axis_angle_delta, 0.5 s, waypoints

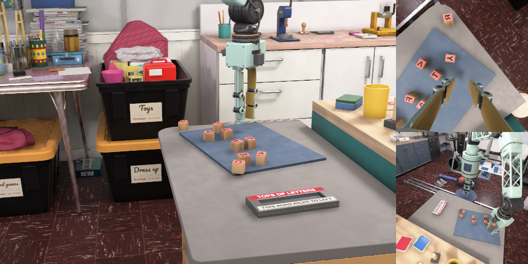R 856 541 784, 0 0 -100, 73 68 0, 48. Base. Camera 466 -1060 1225, 14 95 -29, 99 -15 -2

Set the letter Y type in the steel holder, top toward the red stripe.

position: -7.1 1.2 -0.3
base: 0.0 0.0 0.0
